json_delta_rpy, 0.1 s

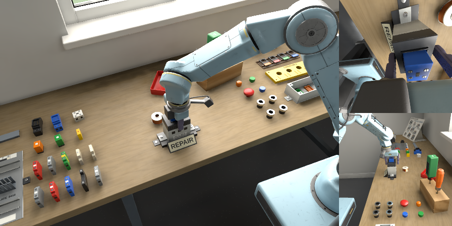R 382 404 88, -1 0 -100, 100 7 -1, 71. Base. Camera -157 584 727, 68 -19 -71, -32 -95 -6

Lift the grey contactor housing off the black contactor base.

{"arm": {"position": {"x": 0.9, "y": 0.2, "z": -3.8}}}
